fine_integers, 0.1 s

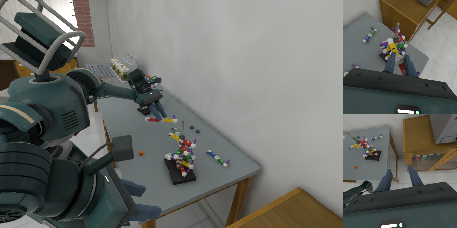R 480 -412 1132, 55 46 -70, 64 -77 0, 44. L 458 67 1049, 59 -40 -70, -56 -83 0, 24. Base. Camera 529 -630 1429, -4 89 -46, 100 6 4
48012,-41154,113203,-25125,-9105,-10598,4395,45780,6704,104918,25837,-7830,10899,2390,0,0,0

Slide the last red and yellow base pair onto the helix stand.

48006,-41149,113209,-25116,-9105,-10597,4395,49600,6513,108216,25855,-7765,10930,1543,-9,25,1
